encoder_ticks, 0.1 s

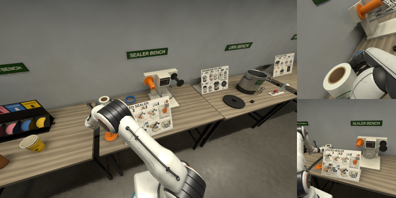R joints -42 54 85 -116 63 -164, 788 385 141, 83 37 -41, 38 -92 -6, 82, tips 22 18 177, 29 121 178, 5 121 178, -18 117 172, -39 118 155. Torso joints 556. Base. Camera 24 141 829, 72 -16 -67, -21 -98 0
1569,2662,3011,725,2761,188,82,22,18,177,29,121,178,5,121,178,-18,117,172,-39,118,155,556,0,0,2048

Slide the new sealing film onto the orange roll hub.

1573,2617,3017,825,2768,194,67,25,57,169,29,98,176,6,109,176,-18,112,173,-39,118,155,556,0,0,2048
